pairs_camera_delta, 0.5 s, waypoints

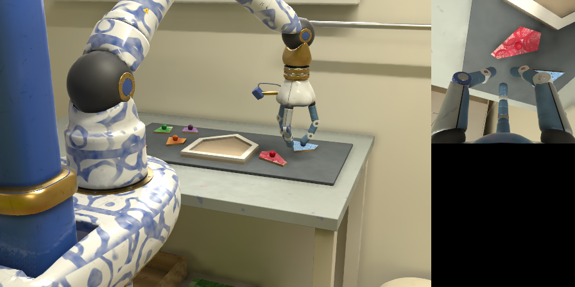R 189 -11 1274, 1 95 32, 49 -29 82, 29, tips 0 -23 146, 19 11 146, -19 12 146. Base. Camera 1240, -1 -95 -31

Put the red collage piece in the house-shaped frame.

position x=-48 y=-1 z=+33 rotation rx=-0.1 ry=+11.9 rz=+4.2 grip=+1 thumb thumb_x=+0 thumb_y=+0 thumb_z=+0 index index_x=+0 index_y=+0 index_z=+0 middle middle_x=+0 middle_y=+0 middle_z=+0 | base forward=+0 left=+0 turn_left=+0.0
